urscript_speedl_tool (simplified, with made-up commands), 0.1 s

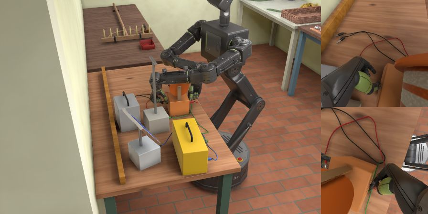R 143 1018 1694, -32 52 -79, -12 81 58, 0, tips 9 56 117, 19 36 119, 6 48 63, -10 43 54, -22 43 49. L -11 1008 1673, 54 84 2, 67 -42 -61, 15, tips 14 -26 124, 15 -68 125, 6 -44 75, -10 -40 66, -21 -39 60. Base. Camera 1891, -2 53 85, 100 3 0

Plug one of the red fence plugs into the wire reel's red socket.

right: speedl(in_tool([0.000, 0.000, 0.000, 0.00, 0.00, 0.00]), a=5)
right: rq_move(255)
right: set_thumb([-0.002, -0.040, 0.022])
right: set_index([-0.012, 0.027, 0.016])
right: set_middle([0.000, 0.000, 0.000])
right: set_ring([0.001, 0.006, 0.013])
right: set_little([0.000, 0.000, 0.000])
left: speedl(in_tool([0.000, 0.000, 0.000, 0.00, 0.00, 0.00]), a=5)
left: rq_move(202)
left: set_thumb([0.002, 0.011, 0.003])
left: set_index([0.000, 0.000, 0.000])
left: set_middle([0.000, 0.000, 0.000])
left: set_ring([0.000, 0.000, 0.000])
left: set_little([0.000, 0.000, 0.000])
set_base([0.000, 0.000, 0.00])
